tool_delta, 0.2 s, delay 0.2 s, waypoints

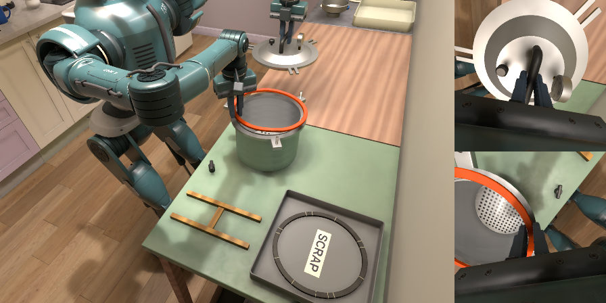R -2 534 709, 0 100 -1, -95 0 -32, 12. L 179 457 1009, -1 100 0, 90 1 -43, 14. Base. Camera 1486, -4 70 71, 100 5 0

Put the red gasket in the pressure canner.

R500503514500500500488 L499500497500500501486 B499500500
